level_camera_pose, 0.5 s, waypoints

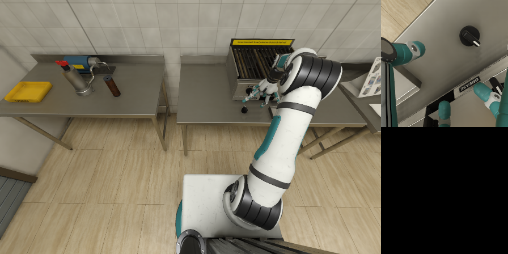R 442 664 635, 0 100 0, 9 0 100, 84, tips 0 -50 146, 112 -37 129, 29 41 146, -30 41 146, -109 -35 133. Base. Camera 803, 0 84 54, 100 0 0
R610666409500600500509500600084t500500500i500500500m500500500r500500500l500500500 B500500500

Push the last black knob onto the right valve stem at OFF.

R598672411500600500509500600085t500501500l496499496
